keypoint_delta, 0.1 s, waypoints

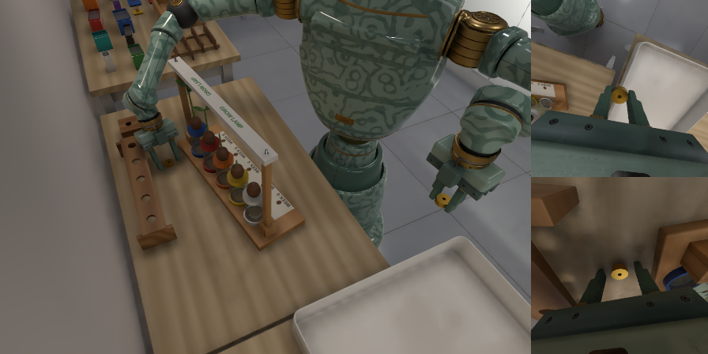R -305 807 756, 21 94 -27, 78 0 63, 50. L 338 560 420, 0 100 0, 52 0 -86, 27. Base. Camera 821, -1 76 65, 100 1 0

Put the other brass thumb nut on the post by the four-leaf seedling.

R501500499522502522474502483 L500500500496501508504501494 B500500500
